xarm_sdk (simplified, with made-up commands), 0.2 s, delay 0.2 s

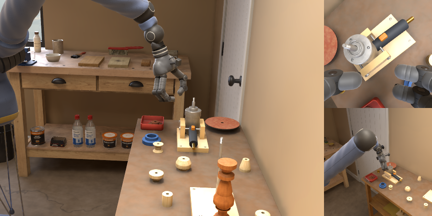R 433 -841 1040, 18 -30 -93, -97 9 -22, 42, tips 0 -33 158, 15 32 160, -15 32 160. Base. Camera -795 -1696 1504, 76 57 -32, 61 -79 4
arm.set_servo_cartesian([433.2, -840.8, 1040.4, -166.9, -16.3, -98.9])
arm.set_gripper_position(236)
arm.move_thumb(0.0, -33.2, 158.2)
arm.move_index(15.2, 31.6, 160.5)
arm.move_middle(-15.2, 31.5, 160.1)
base.move(0.0, 0.0, 0.0)

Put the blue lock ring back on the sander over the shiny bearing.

arm.set_servo_cartesian([369.0, -782.3, 996.2, -167.5, -22.1, -91.7])
arm.set_gripper_position(237)
arm.move_thumb(0.0, -33.3, 158.2)
arm.move_index(15.2, 31.7, 160.4)
arm.move_middle(-15.2, 31.1, 159.9)
